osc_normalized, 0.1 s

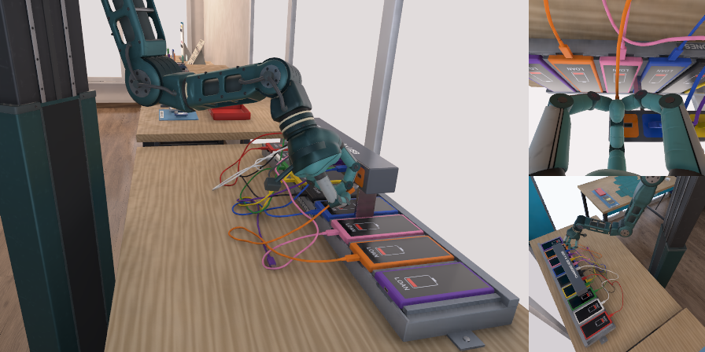R 584 -25 121, 55 36 -75, -16 93 33, 11, tips 0 -14 136, 13 8 137, 10 -6 124. Base. Camera 631 -717 412, -27 89 -36, 95 30 4

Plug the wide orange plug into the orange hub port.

[0.008, 0.005, -0.027, 0.022, -0.032, -0.005, 1.00, 0.000, -0.013, 0.017, 0.019, 0.009, 0.027, -0.017, 0.009, 0.020, 0.000, 0.000, 0.000]
